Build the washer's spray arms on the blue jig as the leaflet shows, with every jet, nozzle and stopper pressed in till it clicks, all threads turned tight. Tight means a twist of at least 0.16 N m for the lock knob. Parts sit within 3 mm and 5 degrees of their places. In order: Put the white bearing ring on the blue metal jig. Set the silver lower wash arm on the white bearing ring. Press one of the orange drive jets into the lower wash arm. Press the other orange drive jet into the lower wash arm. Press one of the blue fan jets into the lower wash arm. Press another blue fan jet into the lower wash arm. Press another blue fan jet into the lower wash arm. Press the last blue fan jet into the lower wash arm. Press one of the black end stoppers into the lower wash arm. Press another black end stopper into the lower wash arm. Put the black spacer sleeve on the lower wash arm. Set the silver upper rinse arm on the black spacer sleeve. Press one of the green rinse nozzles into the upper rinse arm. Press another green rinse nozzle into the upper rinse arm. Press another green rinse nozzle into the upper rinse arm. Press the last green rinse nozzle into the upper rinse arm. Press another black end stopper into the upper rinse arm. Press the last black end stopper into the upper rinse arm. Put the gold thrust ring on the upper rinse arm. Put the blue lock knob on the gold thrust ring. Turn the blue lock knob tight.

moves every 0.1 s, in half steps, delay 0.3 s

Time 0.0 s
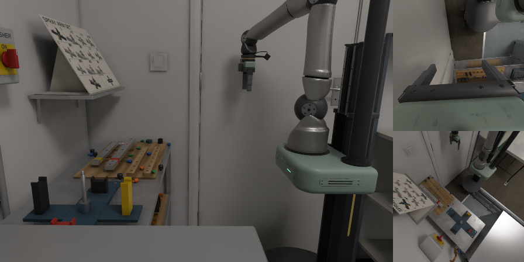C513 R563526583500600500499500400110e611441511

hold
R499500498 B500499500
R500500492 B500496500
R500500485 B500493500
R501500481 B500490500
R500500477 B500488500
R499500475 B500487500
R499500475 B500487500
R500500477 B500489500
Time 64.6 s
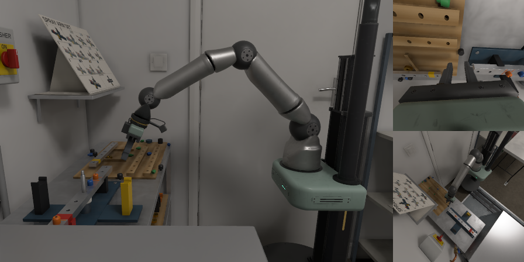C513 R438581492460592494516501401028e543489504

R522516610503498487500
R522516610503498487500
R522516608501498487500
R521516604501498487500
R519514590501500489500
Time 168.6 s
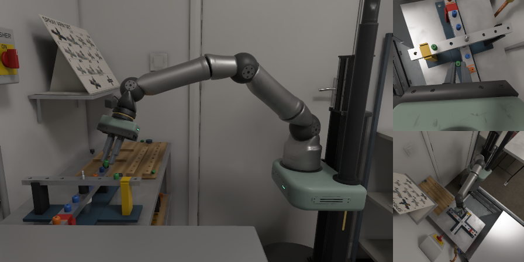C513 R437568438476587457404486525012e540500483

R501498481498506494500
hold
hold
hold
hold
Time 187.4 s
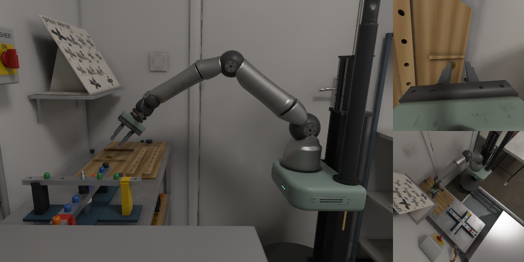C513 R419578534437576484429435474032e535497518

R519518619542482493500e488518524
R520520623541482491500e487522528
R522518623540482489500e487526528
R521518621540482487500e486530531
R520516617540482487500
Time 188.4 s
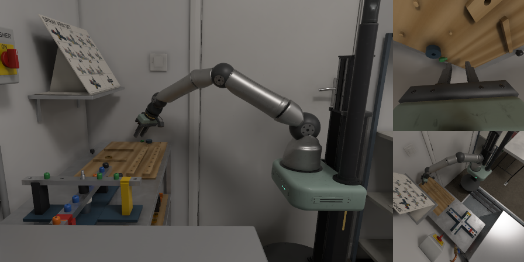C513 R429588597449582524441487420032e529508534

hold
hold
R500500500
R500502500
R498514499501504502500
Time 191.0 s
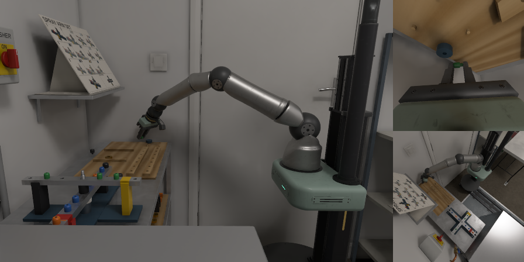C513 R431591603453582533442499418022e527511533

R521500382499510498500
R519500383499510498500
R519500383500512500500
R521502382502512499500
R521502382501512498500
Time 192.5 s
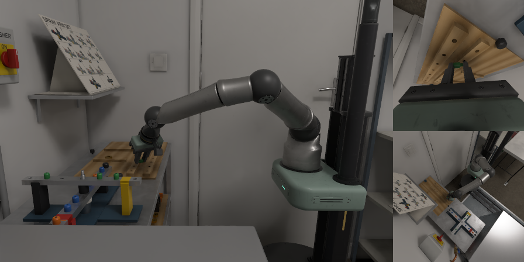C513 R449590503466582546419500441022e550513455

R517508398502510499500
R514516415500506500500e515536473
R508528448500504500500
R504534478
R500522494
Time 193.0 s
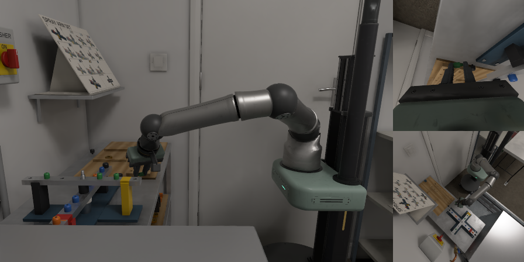C513 R454591473471582550414501449022e559522443

hold
hold
hold
R500506500
R500512500
R501516502
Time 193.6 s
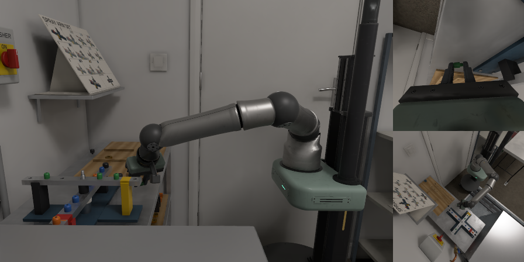C513 R455596468472582550413501451022e560528440

R501514502
R500508500
hold
hold
R500502500498500499510
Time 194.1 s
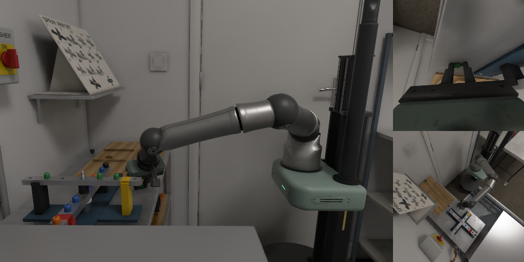C513 R455599468472582550413501450022e559529440

R500502500498500499509
R499502498500500500500
hold
R500502500
hold
hold
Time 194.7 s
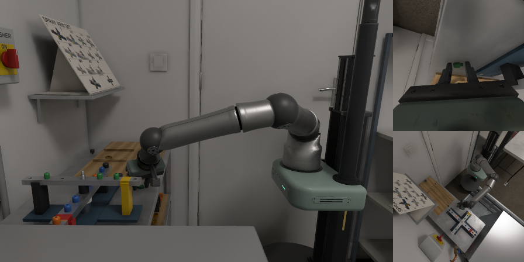C513 R455599468472582550413500451031e559529440

R500482500
R500464500499494498492
R500462500494472487500
R502474499491448475500
R503484503491436474500
R502494501489430476500e494422554
R502496501490428480500
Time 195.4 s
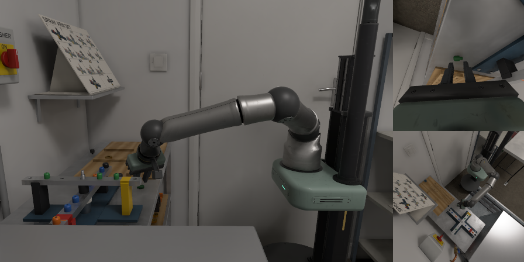C513 R455593468471584546418503442023e560522442

R504498501489428484500
R504498499490426488500
R502498501492426492500
R502500501491426496500
R502500501489428499500
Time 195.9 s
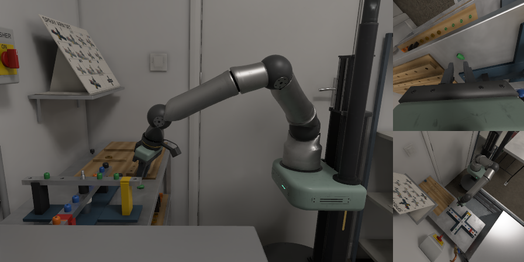C513 R456591468469593517473508404023e558501458

R502500499490438503500
R502500499493452504500
R502500499497472503500
hold
hold
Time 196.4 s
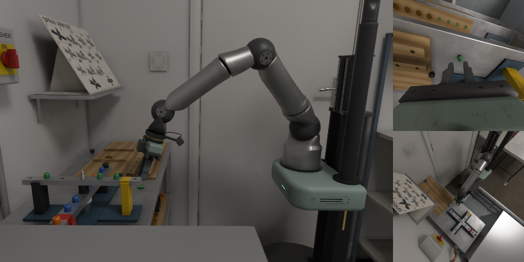C513 R457591468469595490534501406023e552488482

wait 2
R500500500
R502508499
R501520498
R501528498499502498500
R499530498
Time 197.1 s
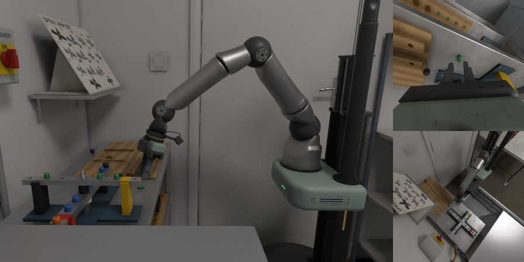C513 R457591468470594483549500413023e551487486

R499526498e492512492
R500520500
R500512500
hold
hold
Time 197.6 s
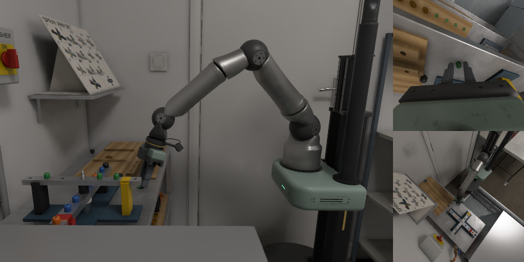C513 R457598468470594483549499413023e548490485

R500500500500500500477
hold
hold
hold
hold
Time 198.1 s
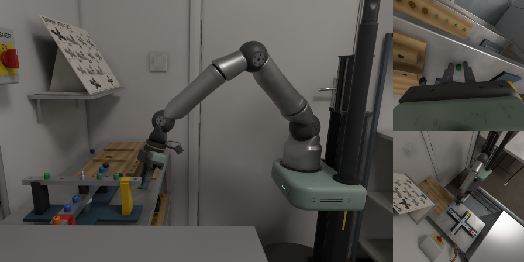C513 R457600468470594483549499413012e547491485

hold
R499478498
R496456495496506501500
R483448482481528499500
R467456470465550495500
R456462462454560492500
R455466459449562489500
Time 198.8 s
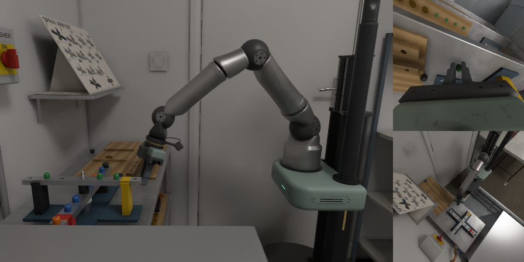C513 R457595467470594482547499412013e549489485

R453468459449560487500
R455468457448558483500
R455468457447558480500e482520503
R455468457446556478500e482520501
R455468457445552474500e476522505
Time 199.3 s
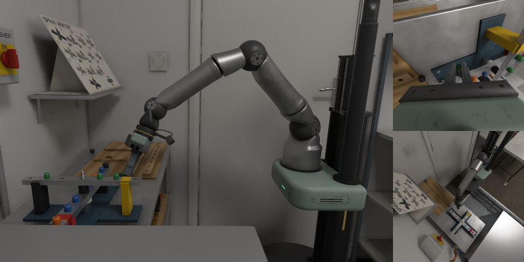C513 R447585458464586465499463407013e546491487

R453466459442552471500
R455468459443548468500
R455468459443546466500
R453468459442544464500
R455468457441540460500
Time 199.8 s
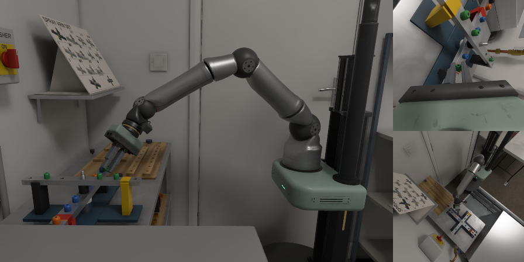C513 R433575445457570443441431458013e540497488

R455468459441536458500
R455470459440532456500
R455474459440530455500
R458484462444526455500
R472506473460518470500
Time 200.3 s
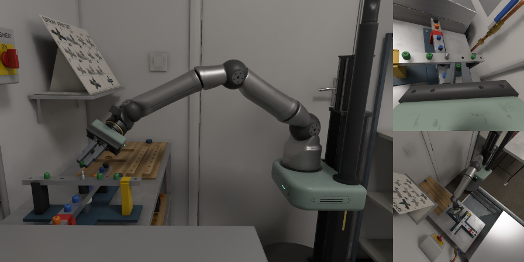C513 R420566433454551428414454523013e532507490

R486524487479508485500
R495520495
hold
hold
R499510498
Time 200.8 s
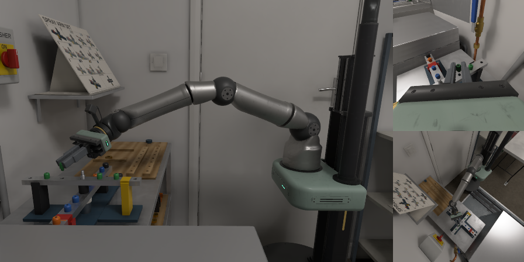C513 R412565425453534419413500550013e524521491

R499520498
R499520498
R500514500
R500514500
R500516500501500498500
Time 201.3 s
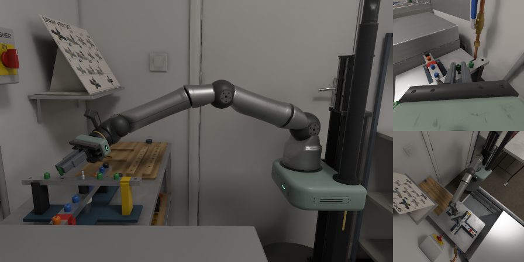C513 R411568424453534418413500550013e524523491

R500520500
R501526502
R501530502503502497500
R502534501505502495500
R502528499
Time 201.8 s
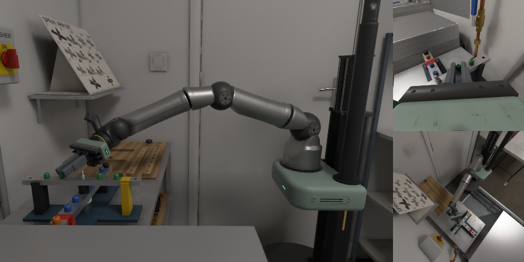C513 R411570424453533418413500550013e523524492

hold
hold
R501522502
R500514500503498497500
R500508500504500499500
R500502500502500501510e504498491
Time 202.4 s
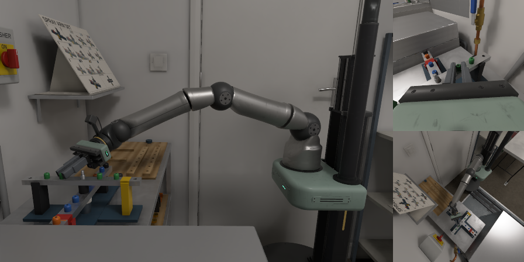C513 R411571424452533419414501551013e523525492

R500500500
hold
hold
R499480498
R499462504
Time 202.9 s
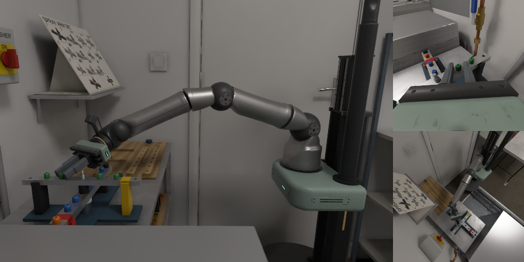C513 R411571424453534419414500550023e523524491

R499462525501506498500
R496478551503512495507
R492494581505518495500
R488514605506522492500
R486522614506524492500
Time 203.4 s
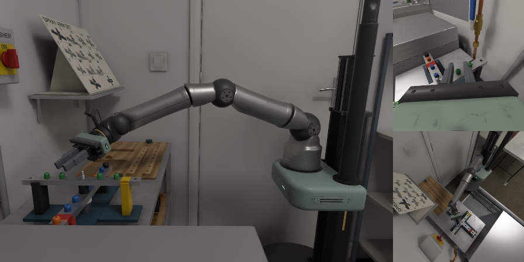C513 R411566425452534419414500551023e525520491

R486524614506524492500e508474527
R489522615504526493500e507478525
R487522616504526493500e506482528
R487522616504526493500e504488528
R487522618505526495500e502490529
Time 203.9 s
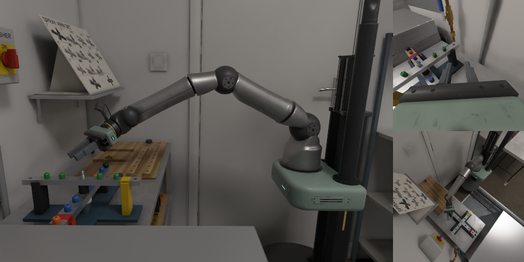C513 R408568454439542433427502568030e528510500

R487522618505526495500e499494527
R487522616505526495500e497498526
R487524616505526495500e497504526
R487522616503528497500e495508526
R487522616503528497500
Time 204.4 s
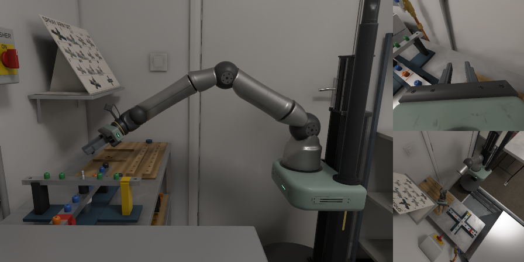C513 R404574487427548451446504584030e528507508

R487522618503528497500
R487522618501528498500
R489524615502526499500
R487522616504526499500e487528527
R485522616502528499500e484534525
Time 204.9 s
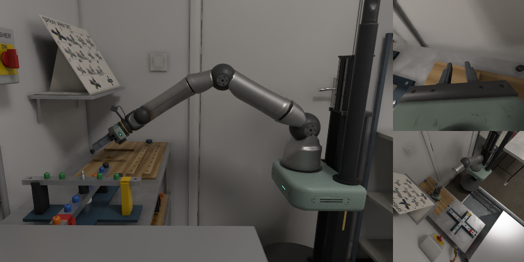C513 R401580516420552471467502595030e527509516

R475520605502524499500e481546528
R464516595502522501500e476560527
R447510564501514502500e472582520
R437502534
R446502513
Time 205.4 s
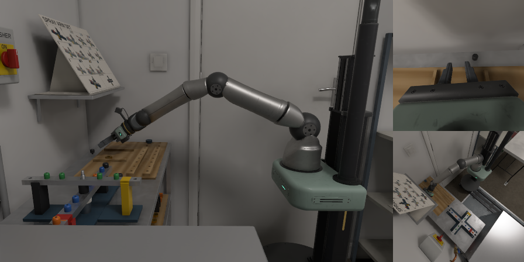C513 R396586551416553495494501600030e522518524

R462500504
R479500500
hold
R498498499
hold
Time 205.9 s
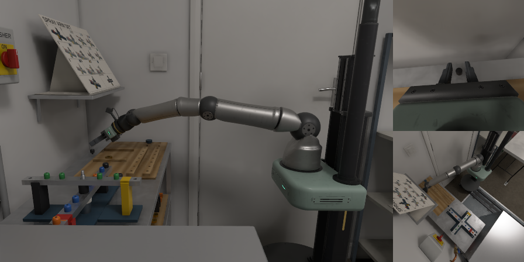C513 R382588561415553500501501600030e516543531

hold
R501512496502500499500
R500526494
R499532496
R499528498
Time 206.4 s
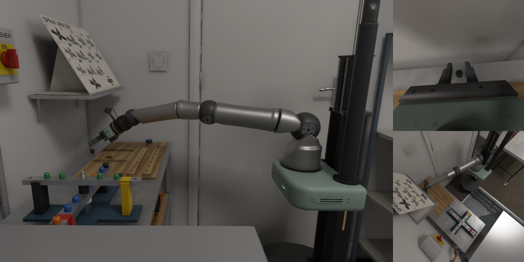C513 R381588561415553500501500600030e516545532

R499524498
R500520500
R501510502
hold
hold
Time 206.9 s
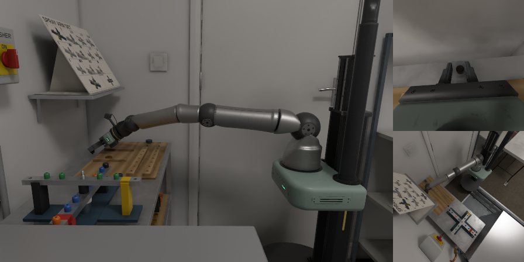C513 R381595560415553501501500600030e516548531

R500500500500500500471
hold
hold
hold
hold
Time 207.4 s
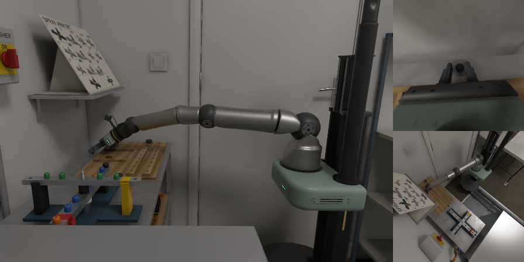C513 R381596560415553501501500600025e516549532

hold
R501478498
R504458493500498500500
R520454467501492498500
R537466438500484494500
R549470409502476491500
R559478398502472491500e528402453
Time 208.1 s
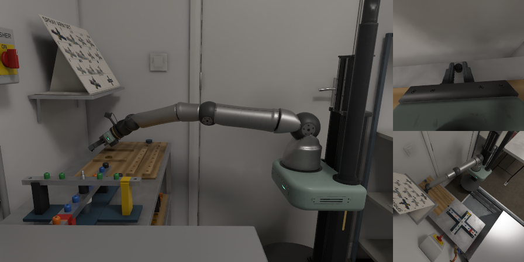C513 R382591559415553500500500600018e516545531

R563478391502470491500
R562478394502470493500
R562478394500470494500
R561478392500470494500
R562478394500470494500
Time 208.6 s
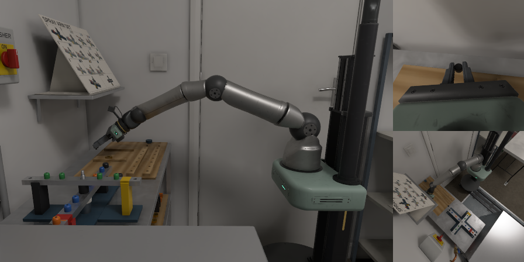C513 R395583535420558483478498598018e522517519

R562480394501468496500
R562478394501468496500e531460471
R560480394499470496500e531464469
R562480394498470499500e530466473
R562478394498470499500
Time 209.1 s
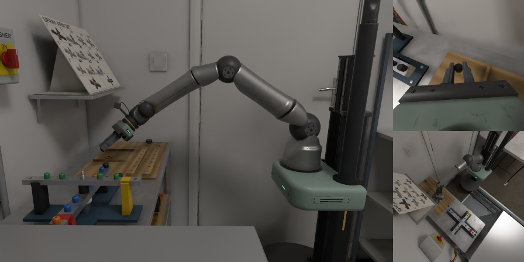C513 R413577506430561462451499587018e532500511

R560478394498470499500
R560478394498468501500
R560478394496468501500
R559478392496470501500
R561478392496470501500
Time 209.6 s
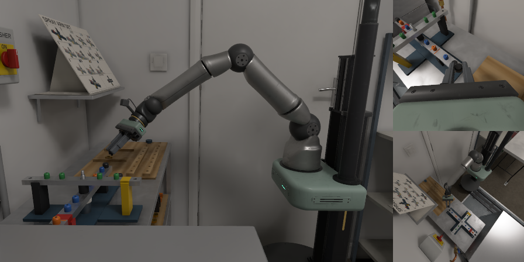C513 R430571476445561444429500570018e541491504

R562478394495470504500
R560478394493472504500e518492474
R559478398494472502500
R553488406495474504500
R543498424495478504500
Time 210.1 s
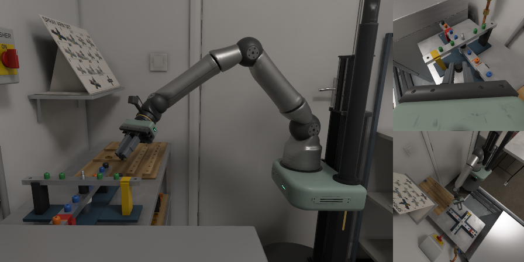C513 R447565446462558428411501546018e547486499

R528518453496488501500
R513528480498494501500
R503522495498498501500
hold
hold
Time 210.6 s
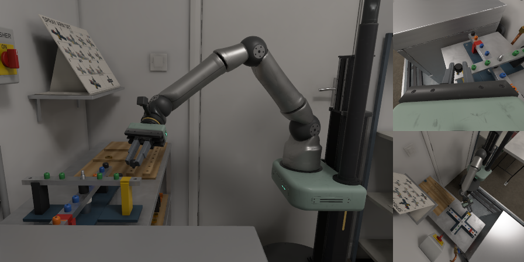C513 R460564424477554419404500527018e548487493

hold
R501510502
R501520502
R501520502
R501514502
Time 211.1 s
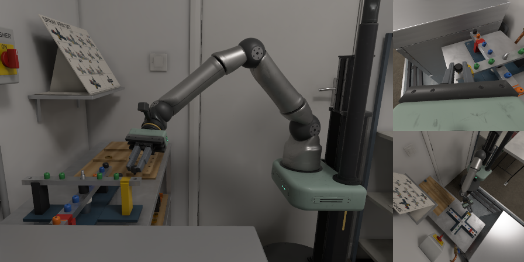C513 R460567423477553418404500526018e547488493

R500514500
R500518500501500498500
R500522500
R501526502
hold
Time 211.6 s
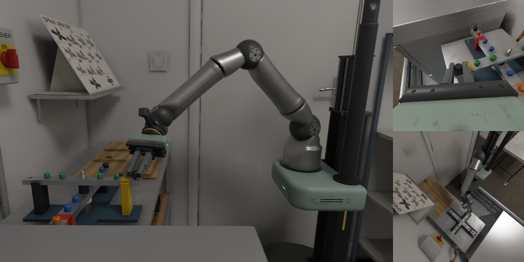C513 R460570424477552418404500526018e546489493

R500522500
hold
hold
hold
R500510500
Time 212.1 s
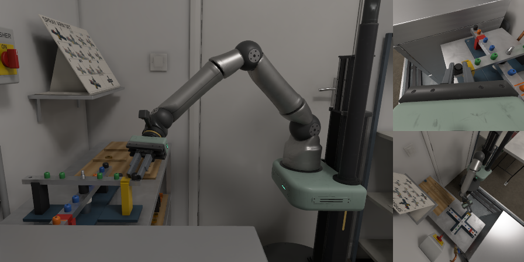C513 R460572424477552418404500526019e545490493

R500502500504500499510
hold
hold
R500502500500500500500
hold
hold
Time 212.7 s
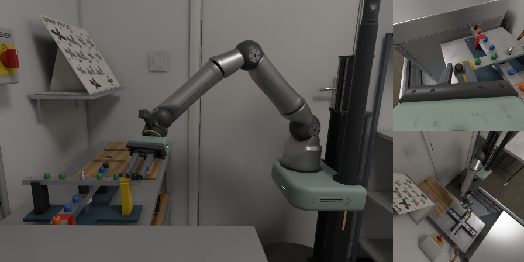C513 R460572424477553418404500527028e545490493

R500482500
R499462504
R495460526
R490476553
R485494581502500499500
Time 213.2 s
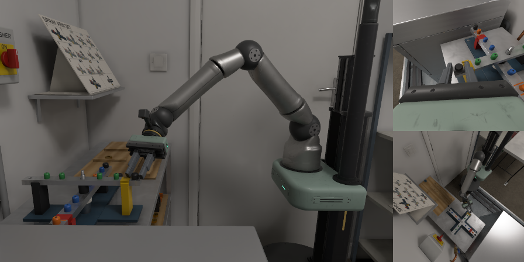C513 R460570424477553418404500527028e546489493

R482508600e492500529
R479516612502500499500
R479518612
R480518614502500499500
R480518614
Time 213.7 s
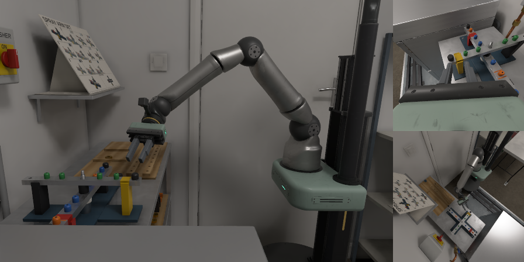C513 R457565441477554419404499527028e547486500

R479518612502498499500
R479516612504500499500
R480518614
R479516612502500499500e474530540
R479518612e472536541
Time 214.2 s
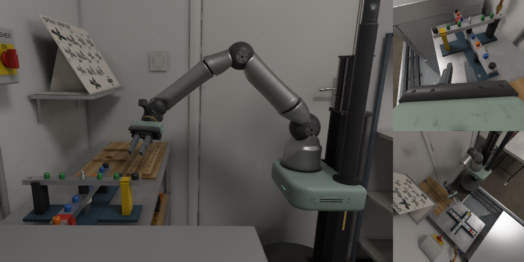C513 R451570472478555420404499526028e541490512

R481516611502500499500
R480518614
R480516607502500499500
R483516594
R486512577502500499500
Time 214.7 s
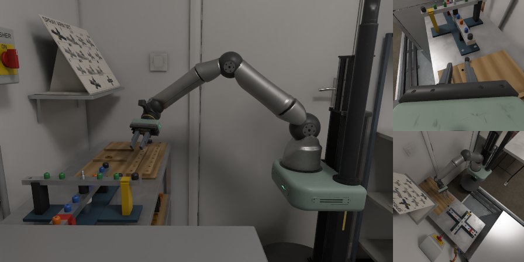C513 R446574500478557421404499527028e534499524

R489510557
R492506538
R497502519
R500500506
hold
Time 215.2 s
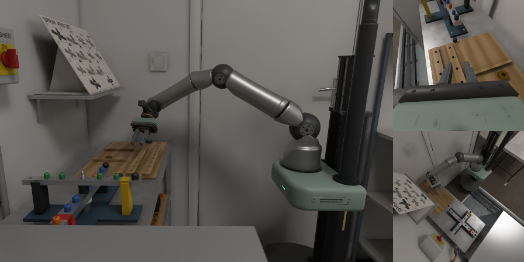C513 R441578526479559422404500526028e529509537

hold
B500504500
B500514500
B500529500
B500542500
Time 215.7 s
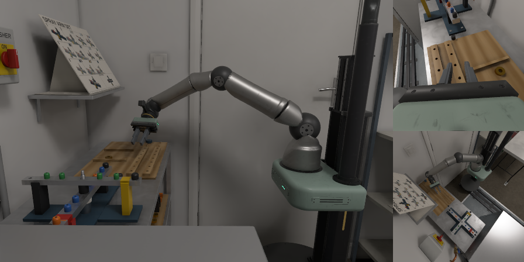C513 R441579530479559422404500526028e529511538

B500552500
B500557500
B499557500
B499552500
B500543499
